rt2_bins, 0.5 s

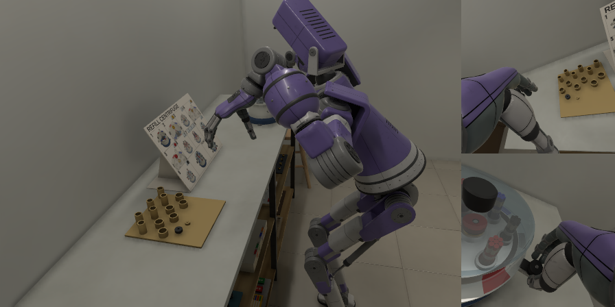R 397 -707 138, 0 -1 -100, 88 -47 0, 28, tips 14 25 124, 24 68 125, 6 68 125, -10 40 66. L 330 400 340, 0 0 -100, -92 -39 0, 96, tips 15 12 123, 21 -106 124, 4 -106 125, -13 -107 122. Base. Camera 62 1223 731, 28 -85 -45, -96 -28 -7

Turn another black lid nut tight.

0 129 129 127 129 128 199 180 128 128 128 128 128 128 128 128 128 128 128 128 128 128 128 128 128 128 0 128 128 128 128 128 128 128 128 128 128 128 128 128 128 128
